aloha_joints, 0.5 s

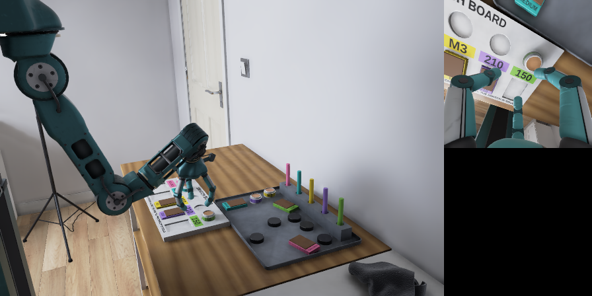R joints -6 13 110 43 -109 118, 431 109 78, 0 1 -100, -4 -100 -1, 67, tips 0 -42 152, 36 21 152, -36 21 152. Torso joints 687. Base. Camera 170 -941 618, 31 89 -32, 94 -34 -6
[-0.107, 0.225, 1.918, 0.745, -1.908, 2.064, 0.45, 0.000, -0.042, 0.152, 0.036, 0.021, 0.152, -0.036, 0.021, 0.152, 0.687, 0.000, 0.000, 0.000]

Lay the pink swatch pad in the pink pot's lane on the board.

[0.065, 0.337, 1.821, 0.671, -1.806, 2.214, 0.46, 0.000, -0.043, 0.152, 0.036, 0.021, 0.152, -0.037, 0.022, 0.152, 0.687, 0.000, 0.000, 0.000]
